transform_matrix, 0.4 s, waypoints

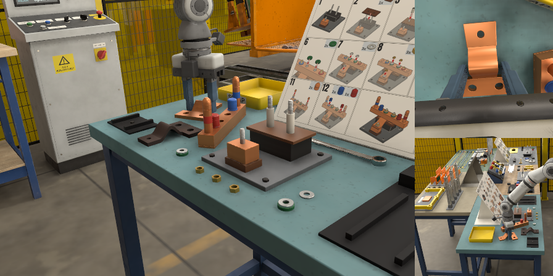R 612 -41 867, 0 0 -100, 54 -84 0, 50. Base. Camera 253 -817 1120, 40 84 -36, 89 -45 -6
matrix: 0.840 0.542 0.002 0.612 0.542 -0.840 -0.003 -0.041 0.000 0.004 -1.000 0.867; gripper: 0.050
base: 0.000 0.000 0.000

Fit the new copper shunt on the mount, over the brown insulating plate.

matrix: 0.840 0.542 0.004 0.611 0.542 -0.840 -0.004 -0.041 0.001 0.005 -1.000 0.866; gripper: 0.010
